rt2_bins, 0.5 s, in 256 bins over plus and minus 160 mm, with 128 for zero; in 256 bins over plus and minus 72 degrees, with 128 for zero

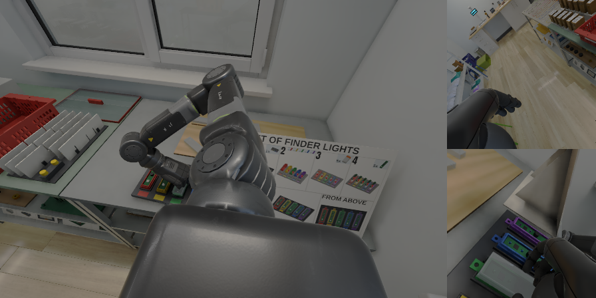R 202 -412 40, -1 -10 -99, -100 3 0, 19, tips 17 23 106, 17 69 108, 7 45 63, -10 43 56, -22 41 51. L 517 140 524, 0 0 -100, -100 0 0, 96, tips 15 12 123, 21 -106 124, 4 -106 125, -13 -107 122, -28 -104 102. Base. Head -81 47. Camera 23 -79 602, 7 -67 -73, -99 -15 4

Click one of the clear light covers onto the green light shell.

0 128 128 125 128 128 128 244 128 128 128 128 128 128 128 128 128 128 128 128 128 128 128 128 128 128 128 128 128 0 128 128 128 128 128 128 128 128 128 128 128 128 128 128 128 128 128 128 128 128
